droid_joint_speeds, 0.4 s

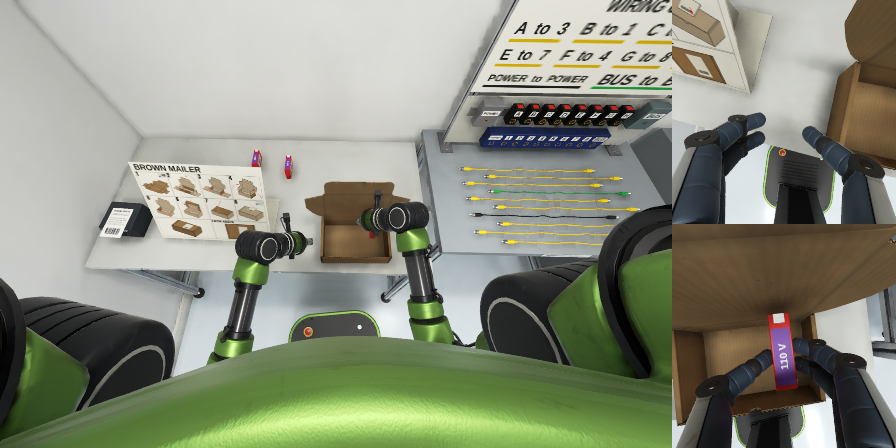R joints -5 -16 125 30 -83 96, 436 -159 929, 36 -14 -92, -12 -99 10, 17, tips 0 -18 145, 12 15 146, -12 15 146. L joints -16 -22 129 27 -77 101, 389 110 922, 37 11 -92, 4 -99 -10, 40, tips 0 29 145, 12 -28 146, -12 -28 147. Torso joints 695. Base. Camera 92 -5 1678, 42 -4 -91, -8 -100 0

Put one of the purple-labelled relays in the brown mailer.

[0.01, -0.02, -0.19, 0.02, 0.17, -0.12, 0.98, 0.000, 0.000, 0.000, 0.000, 0.000, 0.000, 0.000, 0.000, 0.000, 0.00, 0.00, 0.00, 0.00, 0.00, 0.00, 0.68, 0.000, 0.000, 0.000, 0.000, 0.000, 0.000, 0.000, 0.000, 0.000, 0.000, 0.000, 0.000, 0.000]
